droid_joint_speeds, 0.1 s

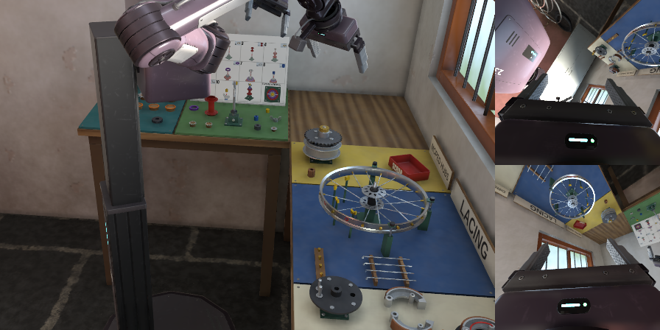R joints 63 132 -28 125 -66 51 -88, 331 -389 575, 51 32 -80, -49 87 4, 110. L joints 94 64 -70 118 -64 58 -93, 352 80 521, -36 -76 -54, 90 -12 -43, 110. Torso joints 918. Base. Camera -254 -1378 952, 31 81 -50, 94 -34 4

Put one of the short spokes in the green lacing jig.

[0.02, 0.01, -0.01, 0.01, 0.00, 0.01, -0.01, 0.00, 0.00, 0.01, 0.01, 0.02, 0.01, 0.00, 0.01, 0.00, 0.000, 0.174, 0.060, -0.17]
